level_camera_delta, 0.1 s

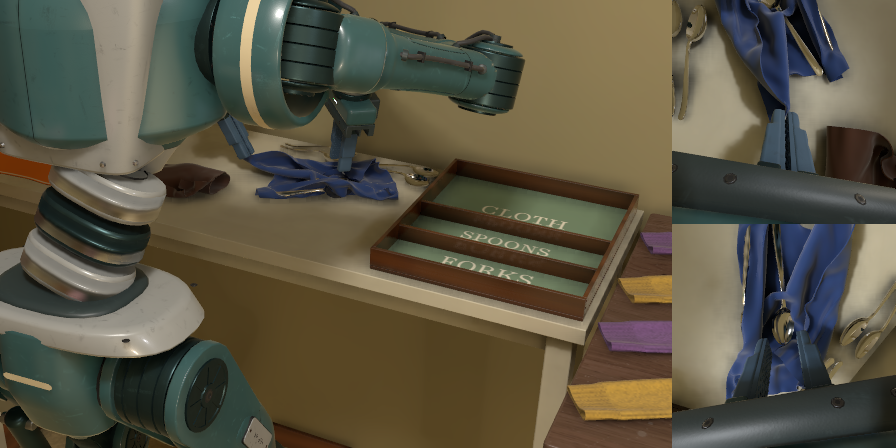R 14 666 1499, -12 98 15, -33 -18 92, 27. L -145 674 1547, 44 88 -17, -57 13 -81, 2. Base. Camera 719, 0 46 89, 100 -1 0

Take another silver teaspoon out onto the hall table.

R496505493515499502498 L500500500500500500501 B500500500
